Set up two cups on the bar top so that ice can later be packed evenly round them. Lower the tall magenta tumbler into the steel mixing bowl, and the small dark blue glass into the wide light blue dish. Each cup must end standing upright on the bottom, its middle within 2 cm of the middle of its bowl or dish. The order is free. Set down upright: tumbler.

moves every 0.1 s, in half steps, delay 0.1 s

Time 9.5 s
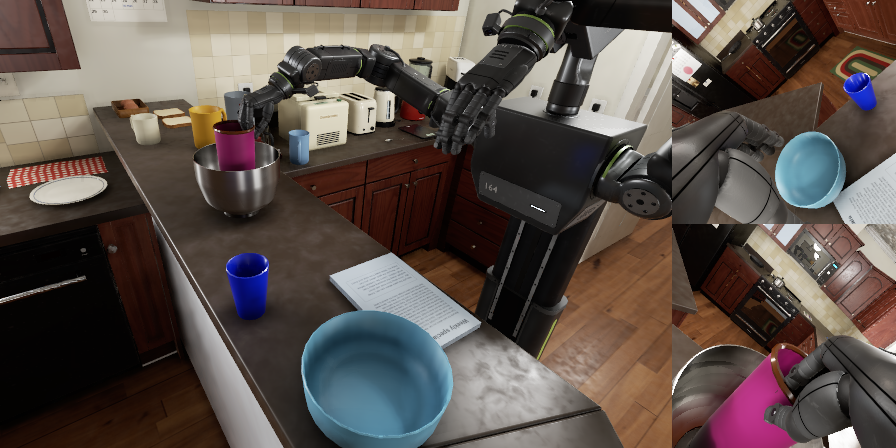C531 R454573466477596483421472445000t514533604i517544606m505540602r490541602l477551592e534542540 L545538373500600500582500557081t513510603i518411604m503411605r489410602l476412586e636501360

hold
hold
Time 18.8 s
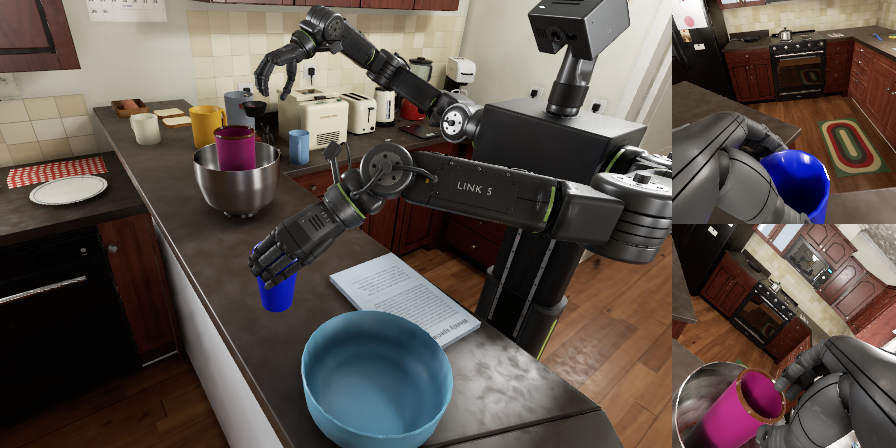C531 R466550474478596482421471445031t513517604i517561605m503561605r490562602l477564592e540546546 L482580360454582535564503577063t511499606i517424606m503424606r490427602l476413586e591553349

L606468417e597486429
L609482414e599494434
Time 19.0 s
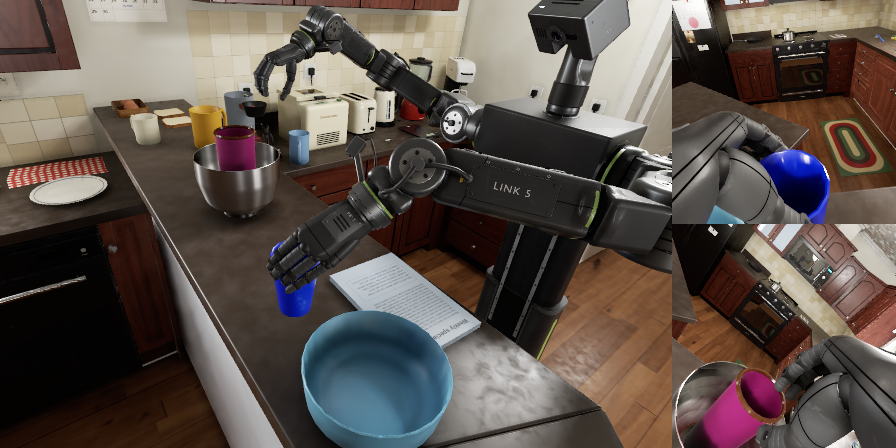C531 R466550474478596482421471445031t513517604i517561605m503561605r490562602l477564592e540546546 L490577354454582535564503577063t511499606i517424606m503424606r490427602l476413586e598552343

L612494413t502482501i500511500e603504440
L612502413e605510447
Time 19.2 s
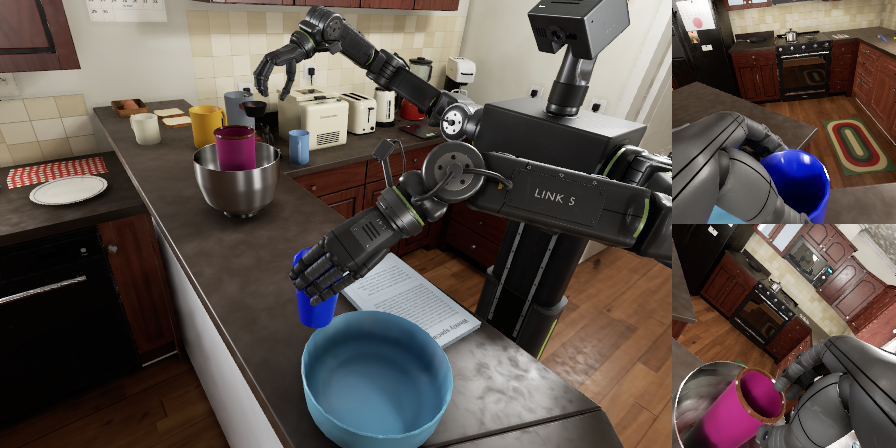C531 R466550474478596482421471445031t513517604i517561605m503561605r490562602l477564592e540546546 L498576347454582535564503577063t511499606i517424606m503424606r490427602l476413586e606551337

L606512417
L586526435
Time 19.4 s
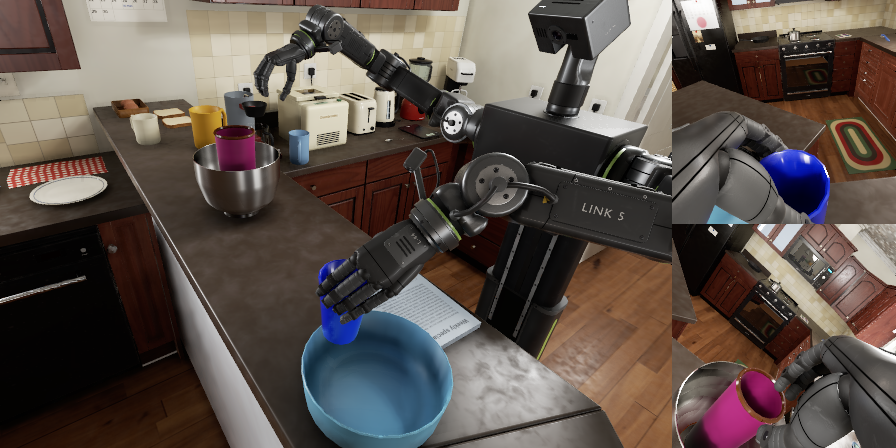C531 R466550474478596482421471445031t513517604i517561605m503561605r490562602l477564592e540546546 L507576340454582535564503577063t512499606i517424606m503424606r490427602l476413586e615551332

L561538455501502496500
L536534475
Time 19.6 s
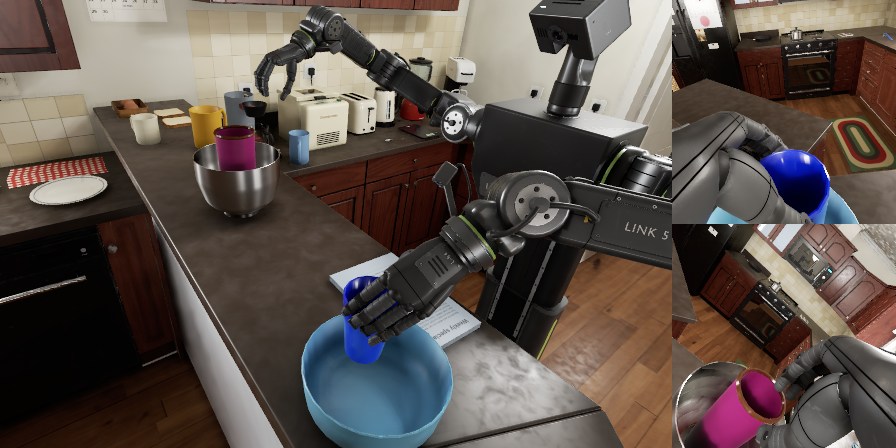C531 R466550474478596482421471445031t513517604i517561605m503561605r490562602l477564592e540546546 L514578335454582535564503577063t512499606i517424606m503424606r490427602l476413586e623553329

L517520490501500498500
hold
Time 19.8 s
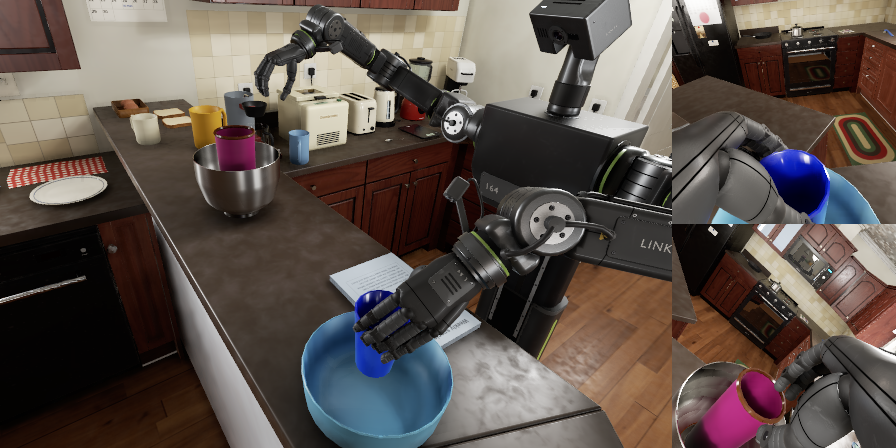C531 R466550474478596482421471445031t513517604i517561605m503561605r490562602l477564592e540546546 L517581333455582536564502576063t512499606i517424606m503424606r490427602l476413586e627555328

hold
hold
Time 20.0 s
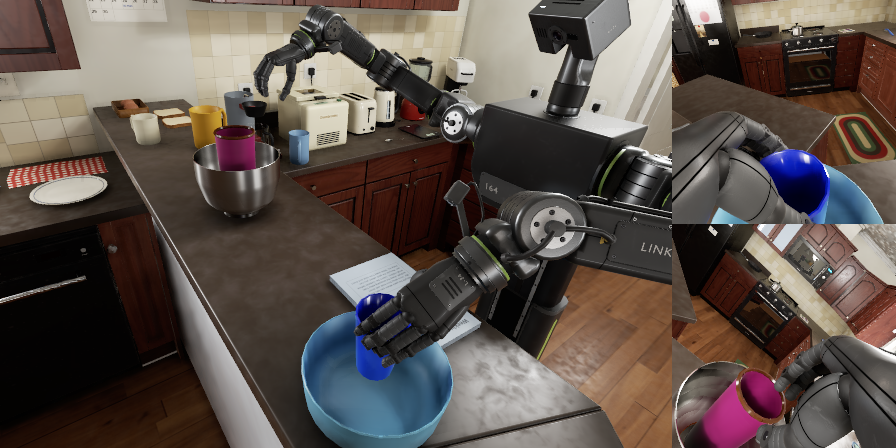C531 R466550474478596482421472445031t513517604i517561605m503561605r490562602l477564592e540546546 L517582333455582536564502577063t512499606i517424606m503424606r490427602l476413586e627555328

L504498500
L504512500496500499500
L504536501489500496500
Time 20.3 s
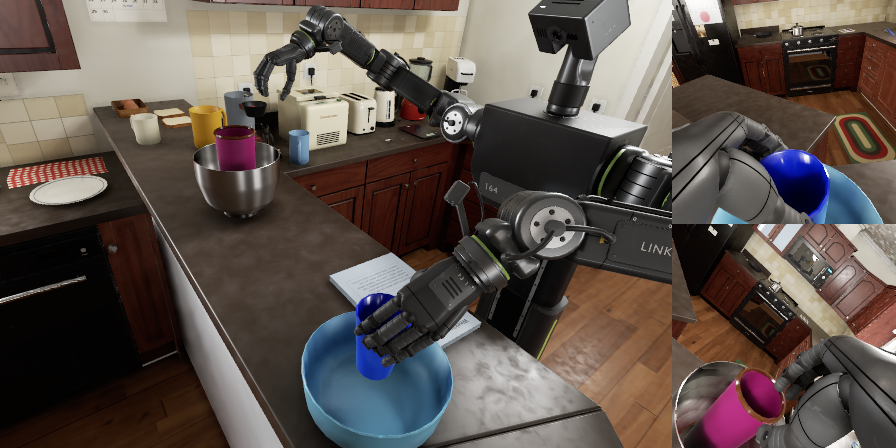C531 R466550474478596482421471445031t513517604i517561605m503561605r490562602l477564592e540546546 L517582333455582536564502577063t512499606i517424606m503424606r490427602l476413586e627555328

L505556504487500495500
L505566504488500497500
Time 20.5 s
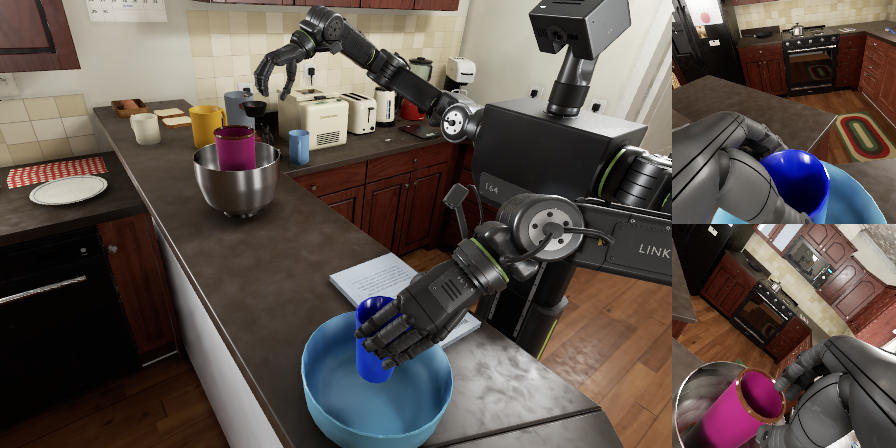C531 R466550474478596482421471445031t513517604i517561605m503561605r490562602l477564592e540546546 L517584332456583534564503577063t512499606i517424606m503424606r490427602l476413586e627556328

L505562504
L506550502
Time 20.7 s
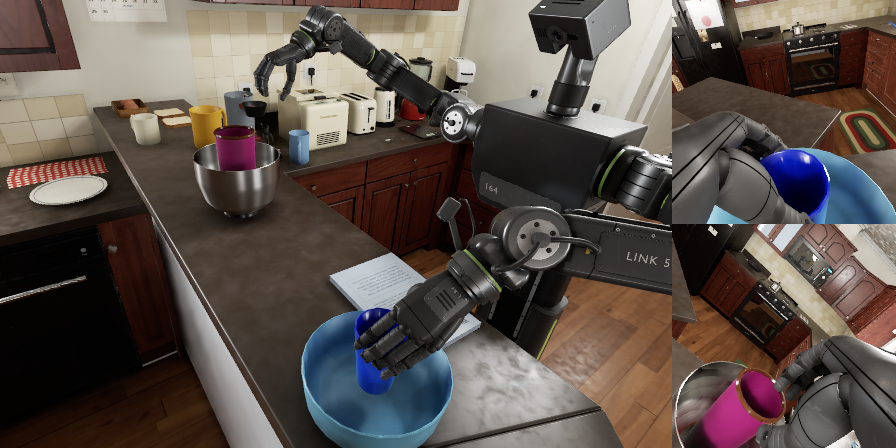C531 R466550474478596482421471445031t513517604i517561605m503561605r490562602l477564592e540546546 L517589333457585531564505577063t512499606i517424606m503424606r490427602l476413586e627558327

L506534502e498512499
L504518500e500502500
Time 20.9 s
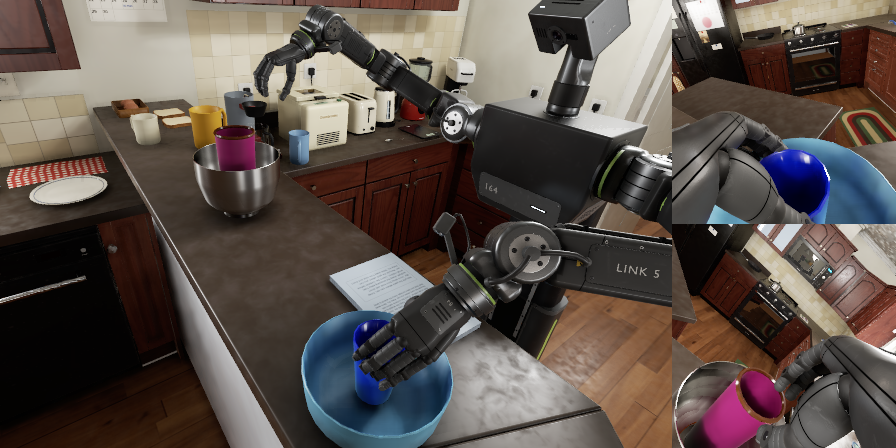C531 R466550474478596482421472445031t513517604i517561605m503561605r490562602l477564592e540546546 L517594333457585530564506577063t512499606i517424606m503424606r490427602l476413586e627560327

hold
hold
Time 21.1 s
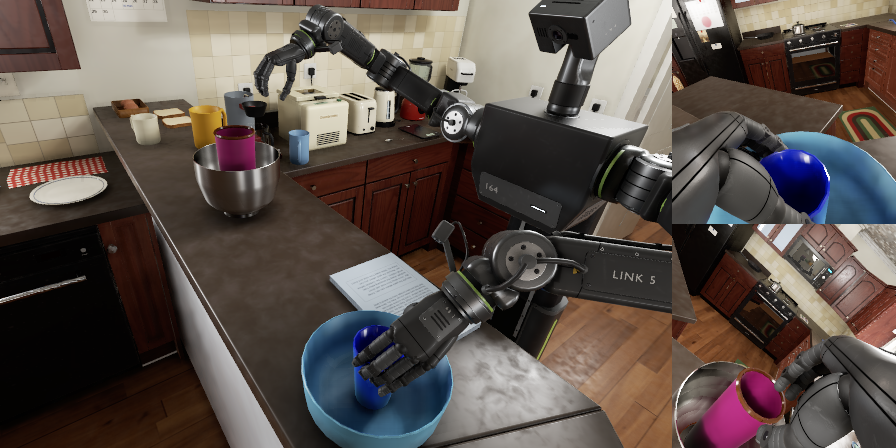C531 R466550474478596482421471445031t513517604i517561605m503561605r490562602l477564592e540546546 L517596333457585530564506576063t512499606i517424606m503424606r490427602l476413586e627560327

hold
hold
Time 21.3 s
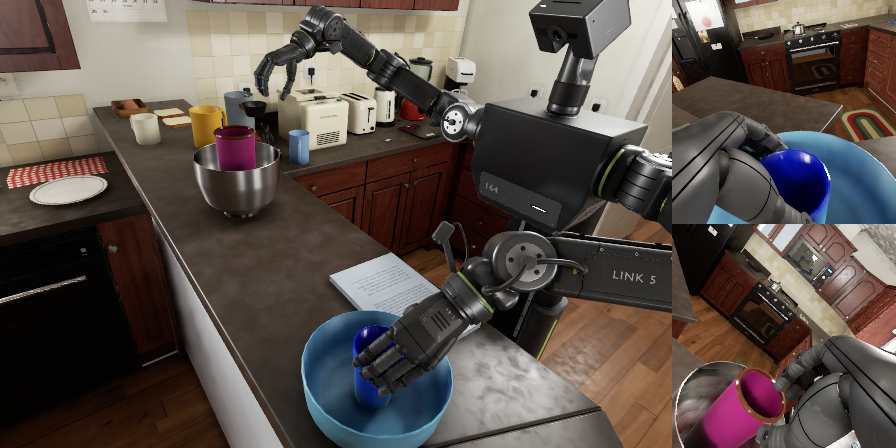C531 R466550475478596482421471445031t513517604i517561605m503561605r490562602l477564592e540546546 L517596333457585530564506577063t513499606i518424606m503424606r490427602l476413586e627560327

Lt500487501i500509500m500507500
L503498499t500496500i500503500m500502500
Lt500501500i500499500m500499500r500499500
Lt500501500i500498500m500498500r500498500
Lt500501500i500498500m500498500r500497500
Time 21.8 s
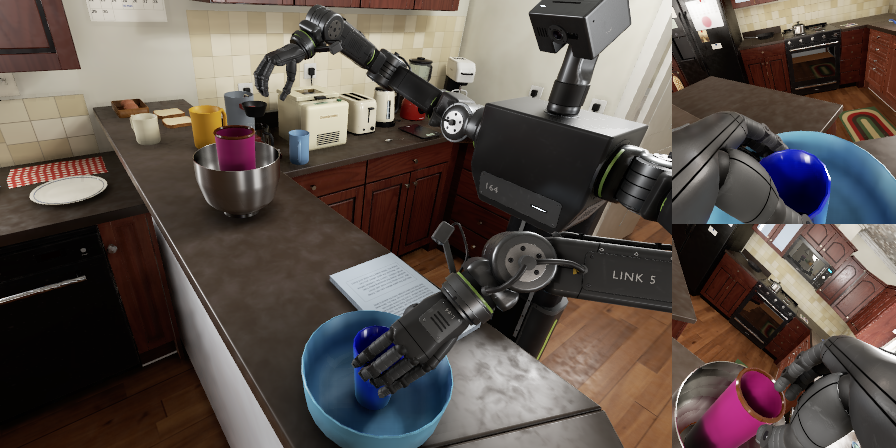C531 R466550474478596482421471445031t513517604i517561605m503561605r490562602l477564592e540546546 L517596333457585530564506577066t513502605i518423606m503423606r490427602l476413586e627560327

Lt500501500i500498500m500497500r500497500
Lt500502500i500497501m500497500r500497500
L504494501
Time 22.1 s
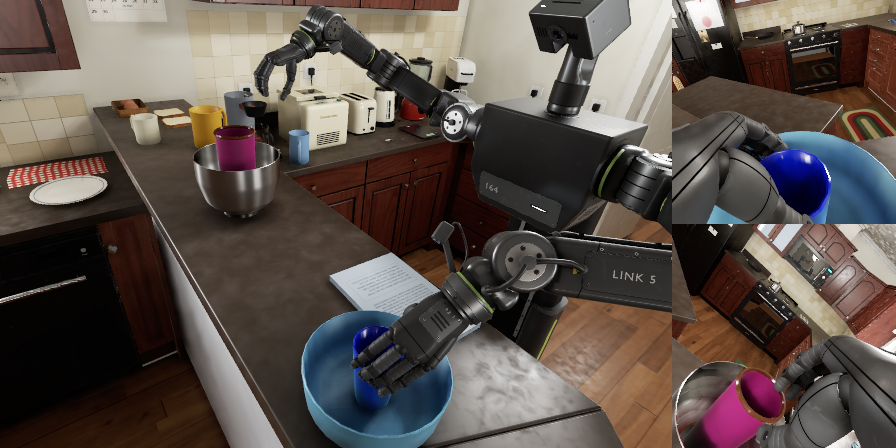C531 R466550474478596482421471445031t513517604i517561605m503561605r490562602l477564592e540546546 L517596333457585530564506577070t513503605i518421606m503421606r490424602l476413586e627560327

L504478501
L504456501t500501500i500499500m500498500r500498500
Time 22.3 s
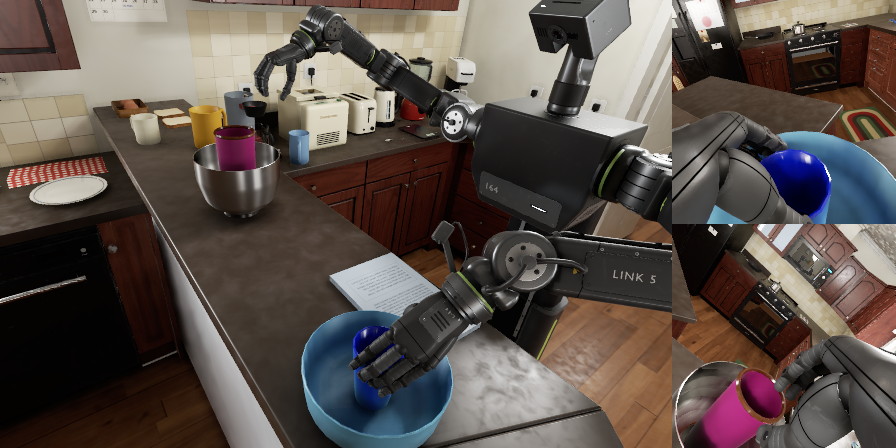C531 R466550474478596482421471445031t513517604i517561605m503561605r490562602l477564592e540546546 L517596333457585530564506577073t513504605i518418607m503420606r490423602l476413586e627560327

L513428501t500502500i500497499m500494500r500492500
L525406503i500496499r500492500l500501501
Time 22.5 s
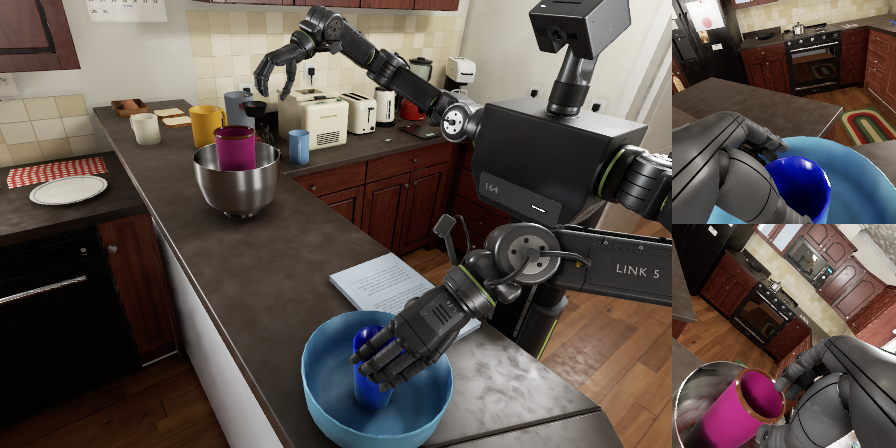C531 R466550474478596482421471445031t513517604i517561605m503561605r490562602l477564592e540546546 L517593333457585530564506577074t513505605i518418606m503419606r489421602l476413586e627559327

L551404507r500494500
L571412511t500501500e556466494
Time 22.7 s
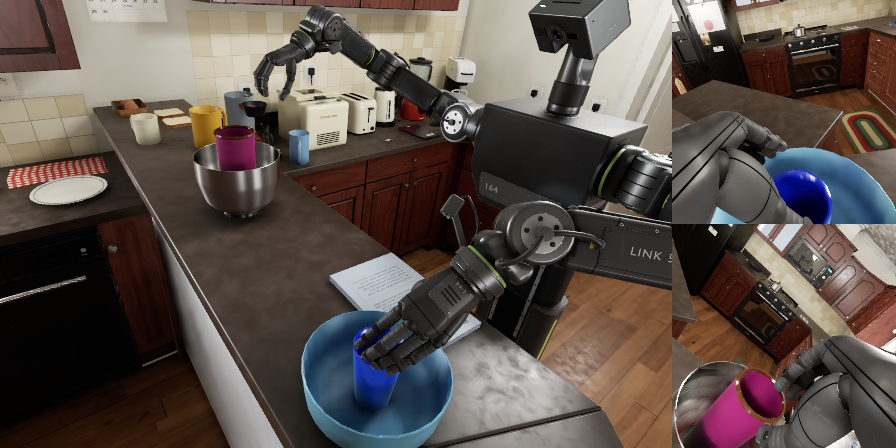C531 R466550474478596482421472445031t513517604i517561605m503561605r490562602l477564592e540546546 L519585333457585530564506577078t513506605i518417606m503414606r489415602l476414587e628557327

L577430511t500501500r500499500e562470495
L567448509t500501500e551480496
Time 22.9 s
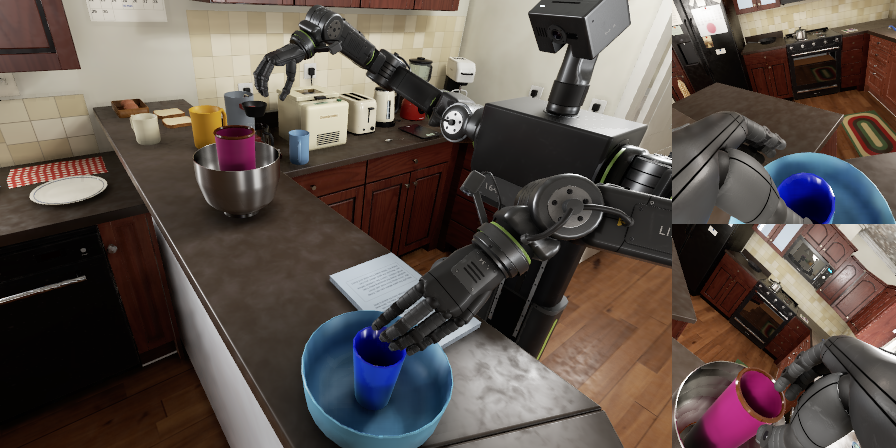C531 R466550474478596482421471445031t513517604i517561605m503561605r490562602l477564592e540546546 L524578334456585529564506577080t513506605i518415606m503414606r489414602l476415587e632554327

L545468505i500499500
hold
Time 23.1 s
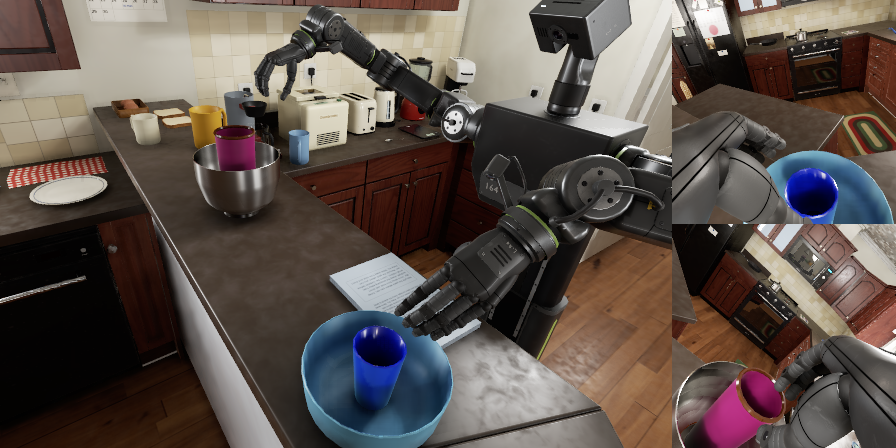C531 R467550474478596482421471445031t513517604i517561605m503561605r490562602l477564592e540546546 L530574335456585529564506577080t513507604i518415606m503414606r489414602l476415588e637552326

hold
L504498501
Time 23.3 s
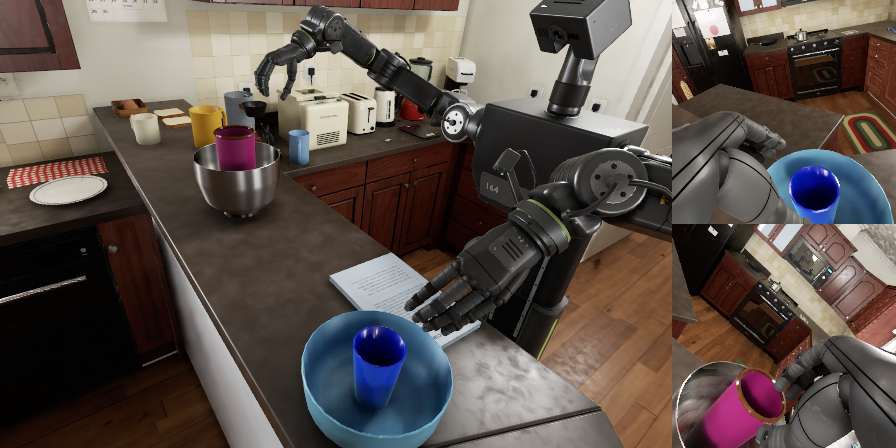C531 R466550474478596482421471445031t513517604i517561605m503561605r490562602l477564592e540546546 L531573335457585530564506577080t513507604i518415605m503414606r489414602l476415588e639551326

hold
hold
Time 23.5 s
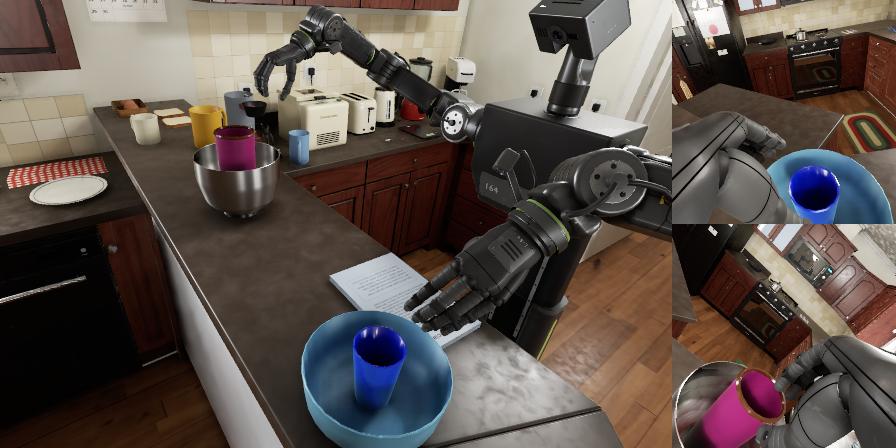C531 R466550474478596482421472445031t513517604i517561605m503561605r490562602l477564592e540545546 L531573335457585530564506577080t513507604i518415606m503414606r489414602l476415588e639551326

hold
hold
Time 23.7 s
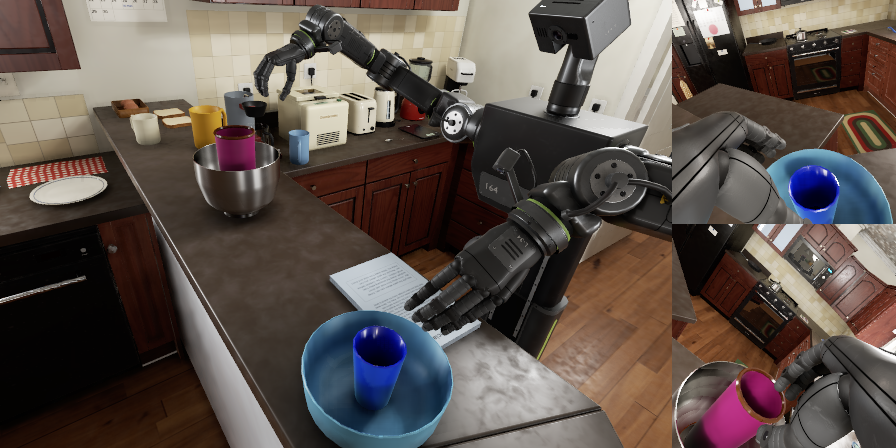C531 R466550474478596482421471445031t513517604i517561605m503561605r490562602l477564592e540546546 L531573335457585530564506577080t513507604i518415606m503414606r489414602l476415588e640551326

hold
hold
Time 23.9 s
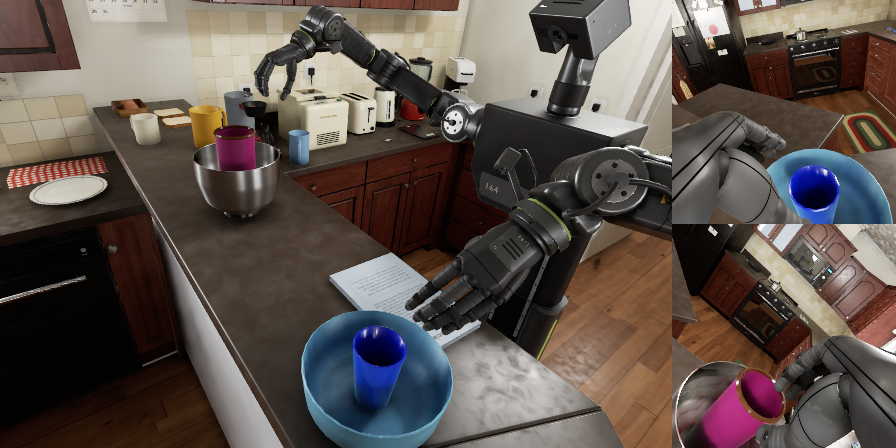C531 R466550474478596482421471445031t513517604i517561605m503561605r490562602l477564592e540546546 L532573335457585530564506577080t513507604i518415606m503414606r489414602l476415588e640551326

hold
hold
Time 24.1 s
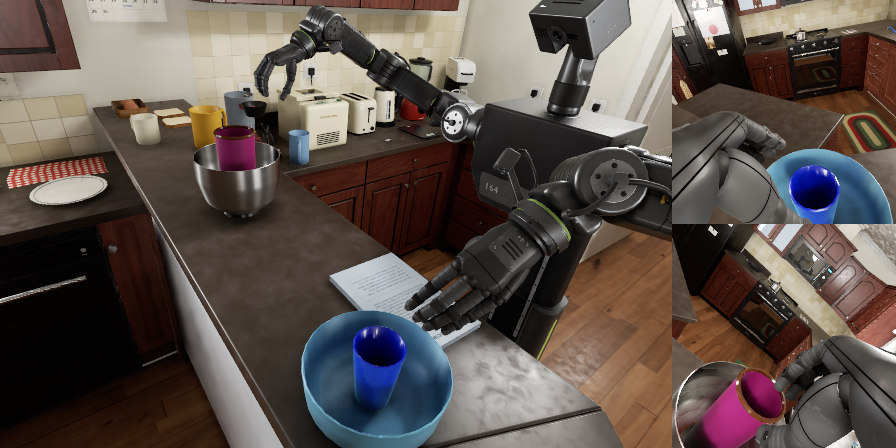C531 R466550474478596482421471445031t513517604i517561605m503561605r490562602l477564592e540546546 L531573335457585530564506577080t513507604i518415606m503414606r489414602l476415588e640551326

hold
hold
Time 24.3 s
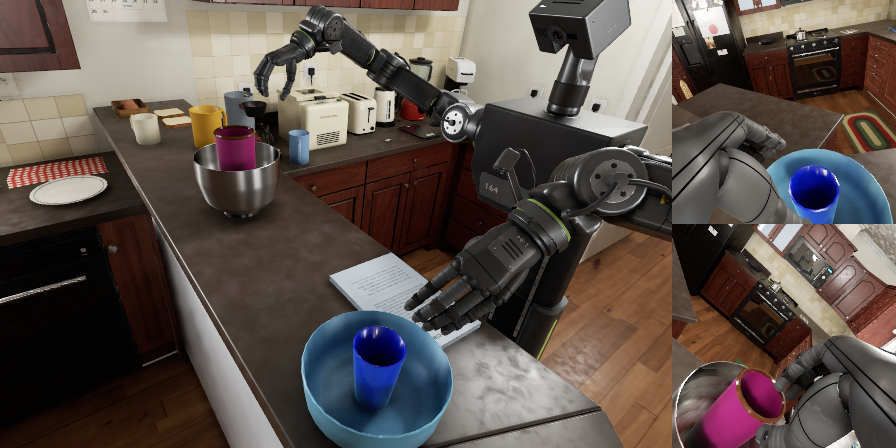C531 R466550474478596482421471445031t513517604i517561605m503561605r490562602l477564592e540546546 L531573335457585530564506577080t513507604i518415606m503414606r489414602l476415588e640551326

hold
hold
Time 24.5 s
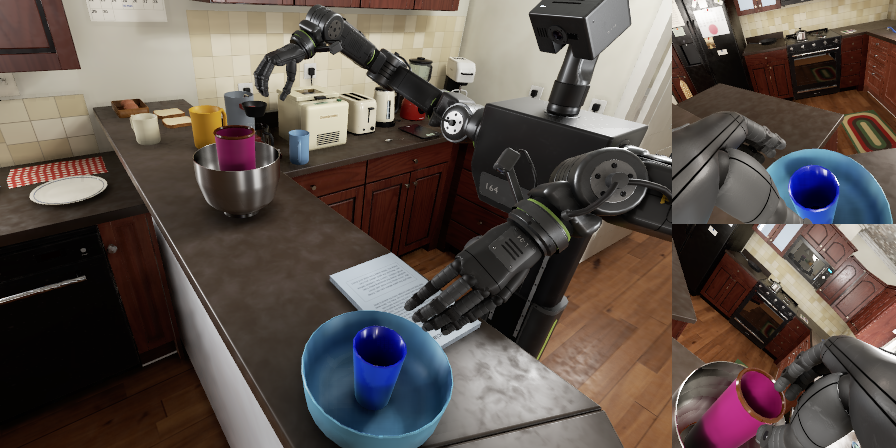C531 R466550474478596482421471445031t513517604i517561605m503561605r490562602l477564592e540546546 L531573335457585530564506577080t513507604i518415606m503414606r489414602l476415588e640551326

done
